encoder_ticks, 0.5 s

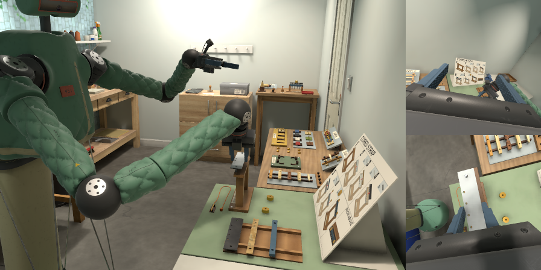R joints 55 26 -51 96 -106 91 -34, 812 -6 169, 0 44 -90, 100 -1 0, 38. L joints 42 62 -28 135 38 -43 -128, 719 244 477, 87 -49 -7, -47 -87 16, 110. Torso joints 762. Base. Camera 961 -1217 597, -22 94 -27, 97 23 1
2679,2346,1472,3144,846,3079,1667,38,2529,2758,1729,3583,2476,1563,590,110,762,0,0,2048

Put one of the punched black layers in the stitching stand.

2671,2347,1467,3142,840,3069,1662,0,2529,2758,1729,3583,2476,1563,590,110,762,0,0,2048
